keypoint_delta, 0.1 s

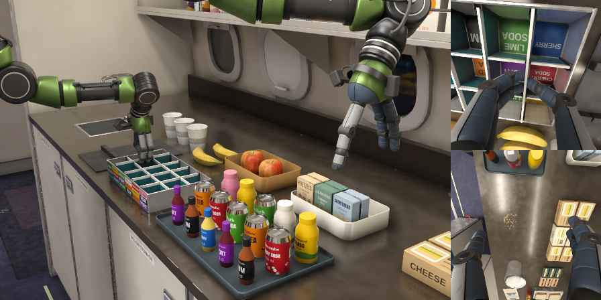R 234 274 787, 0 100 0, 76 0 65, 126, tips 0 -75 146, 12 74 147, -12 74 147. L -263 519 1442, 4 100 -8, -52 9 85, 0, tips 0 7 144, 12 -6 146, -12 -6 146. Base. Camera 579, 0 32 95, 100 1 0

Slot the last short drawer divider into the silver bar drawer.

R500500500 L501509500497500504502499496t500475484i500523488m500521488 B500500500
